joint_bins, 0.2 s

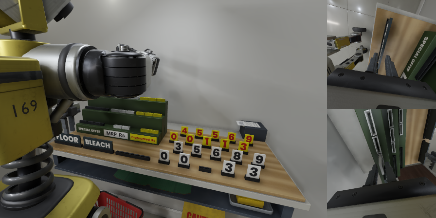R joints 93 2 -74 45 87 -95 144, 573 2 256, 3 17 -98, -98 17 0, 22. L joints 102 44 -120 127 -96 68 -18, 329 156 93, 0 0 -100, 98 -17 0, 22. Torso joints 481. Base. Camera -298 -344 399, 96 10 -28, 11 -99 2

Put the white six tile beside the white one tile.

129 128 129 127 128 126 128 50 128 128 128 128 128 128 128 51 128 128 128 128
